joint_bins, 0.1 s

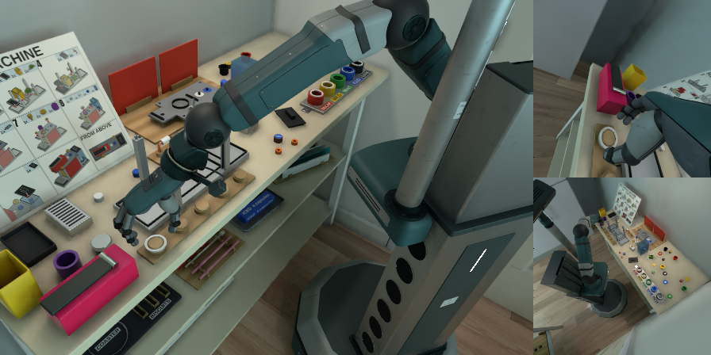R joints -92 38 83 21 0, 15 676 894, 0 1 -100, -4 100 1, 55, tips 15 12 124, 24 82 125, 6 82 125. Torso joints 525. Base. Camera -496 670 1471, 69 -29 -66, -33 -94 7

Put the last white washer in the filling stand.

128 128 127 128 128 145 128 128 128 128 128 128 128 128 128 128 128 128 128
